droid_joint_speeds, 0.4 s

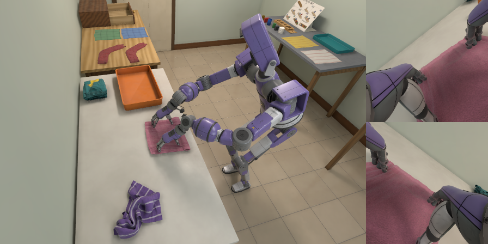R joints 86 20 -50 79 25 -76 43, 667 -97 19, 0 0 -100, 100 -3 0, 96, tips 15 -12 123, 21 106 124, 4 106 125, -13 107 121. L joints 104 25 -81 75 43 -63 56, 672 78 17, 0 0 -100, -100 3 0, 96, tips 15 12 123, 21 -106 124, 4 -106 125, -13 -107 122. Torso joints 345. Base. Camera 867 860 1034, -23 -66 -71, -96 28 5

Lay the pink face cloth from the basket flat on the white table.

[-0.01, 0.01, 0.00, 0.03, 0.00, -0.01, 0.01, 0.00, 0.000, 0.000, 0.000, 0.000, 0.000, 0.000, 0.000, 0.000, 0.000, 0.000, 0.000, 0.000, 0.00, 0.02, 0.00, 0.04, -0.01, -0.01, 0.01, 0.00, 0.000, 0.000, 0.000, 0.000, 0.000, 0.000, 0.002, 0.000, 0.002, 0.000, 0.000, 0.000, 0.000, 0.000, 0.000, 0.000]
